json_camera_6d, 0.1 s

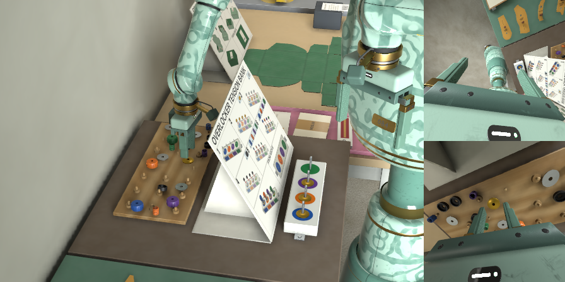R -65 21 1910, 1 84 54, -33 51 -79, 39. L 267 -24 1194, 1 85 53, -66 -39 64, 110. Base. Camera 1080, -1 -85 -53
{"right": {"position": [-0.065, 0.021, 1.910], "rotation": [0.943, 0.169, -0.288, -0.334, 0.510, -0.793], "gripper": 0.039}, "left": {"position": [0.267, -0.024, 1.194], "rotation": [-0.750, 0.354, -0.559, -0.661, -0.393, 0.638], "gripper": 0.110}, "base": [0.000, 0.000, 0.000]}

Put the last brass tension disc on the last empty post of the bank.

{"right": {"position": [-0.065, 0.023, 1.914], "rotation": [0.942, 0.170, -0.288, -0.334, 0.511, -0.792], "gripper": 0.039}, "left": {"position": [0.267, -0.024, 1.194], "rotation": [-0.750, 0.354, -0.559, -0.661, -0.394, 0.639], "gripper": 0.110}, "base": [0.000, 0.000, 0.000]}
